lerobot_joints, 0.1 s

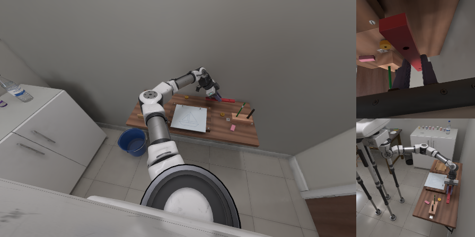R joints -35 85 95 69 -128 -62 -111, 871 -148 85, 1 -70 -72, 100 1 0, 21. Torso joints 624. Base. Camera 244 14 625, 60 11 -79, 18 -98 0
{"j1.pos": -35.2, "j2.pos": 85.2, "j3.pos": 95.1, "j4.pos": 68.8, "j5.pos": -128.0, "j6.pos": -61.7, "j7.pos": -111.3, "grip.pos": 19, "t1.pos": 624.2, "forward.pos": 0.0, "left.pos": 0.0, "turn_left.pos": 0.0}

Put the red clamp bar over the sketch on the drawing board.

{"j1.pos": -40.4, "j2.pos": 85.2, "j3.pos": 94.9, "j4.pos": 71.8, "j5.pos": -128.0, "j6.pos": -63.6, "j7.pos": -109.8, "grip.pos": 0, "t1.pos": 622.4, "forward.pos": -0.2, "left.pos": 0.1, "turn_left.pos": 0.0}
